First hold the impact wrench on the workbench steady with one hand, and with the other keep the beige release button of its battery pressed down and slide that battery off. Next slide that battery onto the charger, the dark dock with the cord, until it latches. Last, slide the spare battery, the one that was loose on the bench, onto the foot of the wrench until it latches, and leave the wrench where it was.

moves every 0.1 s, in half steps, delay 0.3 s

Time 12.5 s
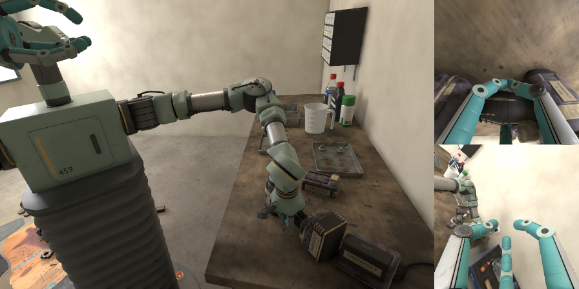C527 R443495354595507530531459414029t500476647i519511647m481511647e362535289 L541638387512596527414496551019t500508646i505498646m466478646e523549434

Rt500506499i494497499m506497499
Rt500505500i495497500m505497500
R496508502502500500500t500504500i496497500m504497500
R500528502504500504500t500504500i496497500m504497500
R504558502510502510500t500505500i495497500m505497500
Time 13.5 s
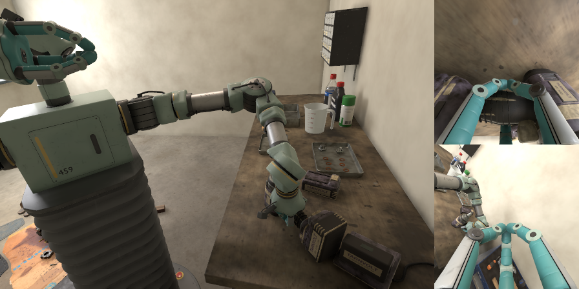C527 R444504354595511530532466412000t500491647i507504648m493504648e363539288 L541638387512596527414496551019t500507646i505498646m467478646e523549434

R512620506532508534500i493496496m507496496e522576504 L488430496508500486500
R512620504532510538500t500505498i493496496m507496496e524572506 L474422488510494482500
R512618502534512538500t500504498 L450420477512486482500
R514620502534516540500 L428436465508476486500
R516620504534518540500 L410454457504468490500
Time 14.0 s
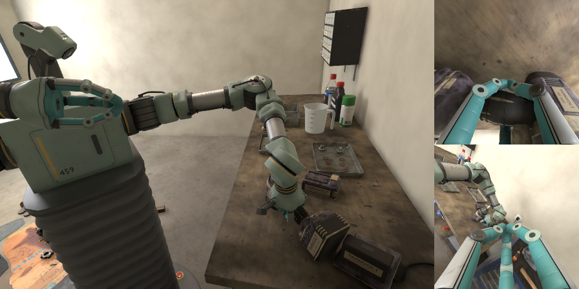C527 R448528355592524529533490406000t500492648i506504648m494504648e365552287 L541633388515595529414498551017t500507646i505499646m469478647e523547435

R516620506534518540500i494496496m506496496 L398472457500462494500i468515471
R516620506532520538500 L394486461500460496500
R516620506530520536500t500505497 L396498465498462496500
R516620506528522534500e516576520 L412516471498468496500
R516620504526520532500e514578524 L440536481498478496500
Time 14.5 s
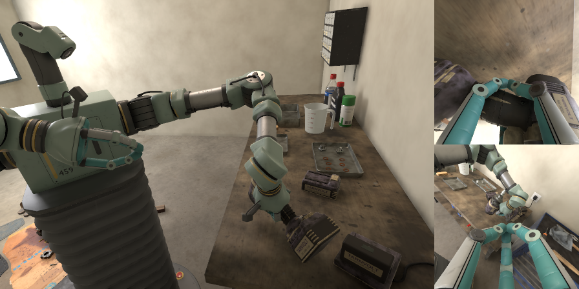C527 R452552355587542528521520404000t500492648i506503648m494503648e369564289 L527626382514592537406501535017t500507646i506500646m471479647e522542426

R516620504524520530500t500504498e510582526 L466546488
R516618504520518528500 L484550496
R514608506516516522500 L492542500
R512594506512514518500 L496534500
R508570502508510512500 L496518500
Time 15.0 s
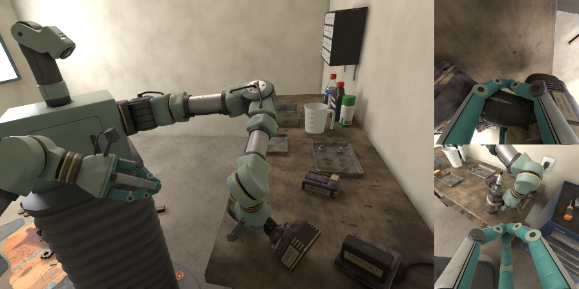C527 R456577356579556526502540408000t500492647i506503648m494503648e372578293 L514633377509592539402502518017t500507646i506500646m471480646e522547417

R502540502 L496504498
hold
Li470517472
R496498500 L496494500t500476483
Ri495496496m505496496
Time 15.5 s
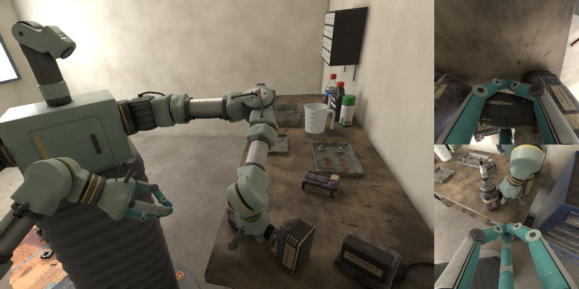C527 R459593356575562524490546412000t500492647i506503648m494503648e372589297 L513639377509592538402502518015t500507645i504498645m471480646e522552416

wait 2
R494494502
hold
R494492502 Li471518472
R494494502
hold
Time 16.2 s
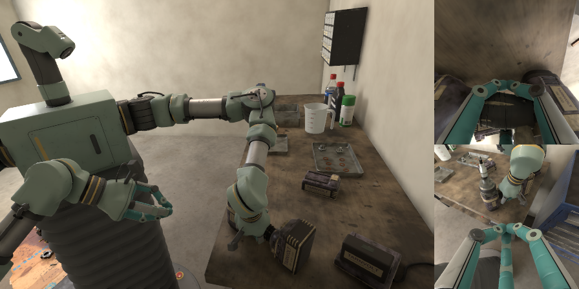C527 R459593356575562524490546412000t500492647i506503647m493503647e372589297 L513640377509592538402502518015t500506645i504498645m471480646e522552415

Lm529520484
Li471519472
Ri495497497m505497497 L496502504t500478485i473517475m527518486
L498500502t500490495i487509491m513509496
L498496500t500501500i500500501m500500501
Lt500502500i502500500m497499500
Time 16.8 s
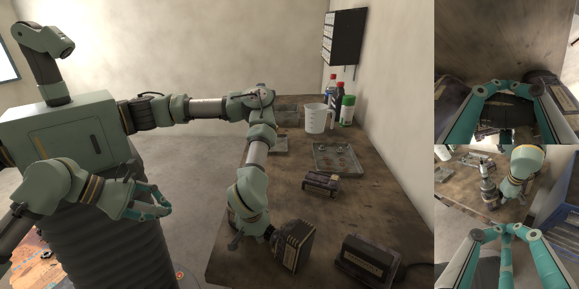C527 R458592356575562524490546412000t500492647i506503647m493503647e372588297 L513640377509592538402502518015t500506645i504498645m471480646e522552415

Rt500503498 Lt500503499i502499499m496498500
Lt500503499i502498499m496499500
Lt500515500i513492500m491497500
Lt500525501i525485500m484494500
L498496500t500528501i530482500m479490500
